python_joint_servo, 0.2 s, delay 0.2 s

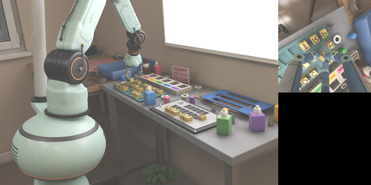R joints -29 25 112 36 29 -32, 383 321 64, 0 41 -91, 87 45 20, 15, tips 0 -20 146, 8 5 141, -14 12 146. Torso joints 259. Base. Camera -303 -1029 471, 45 84 -31, 86 -50 -9
arm.servo_j([-0.499, 0.428, 1.946, 0.630, 0.513, -0.558])
arm.gripper.move(0.015)
arm.move_thumb(0.000, -0.020, 0.146)
arm.move_index(0.008, 0.005, 0.141)
arm.move_middle(-0.014, 0.012, 0.146)
torso.move(0.259)
base.move(0.000, 0.000, 0.000)

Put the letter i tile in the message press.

arm.servo_j([-0.316, 0.349, 2.039, 0.650, 0.585, -0.741])
arm.gripper.move(0.001)
arm.move_thumb(0.000, -0.012, 0.143)
arm.move_index(0.007, 0.005, 0.141)
arm.move_middle(-0.008, 0.001, 0.141)
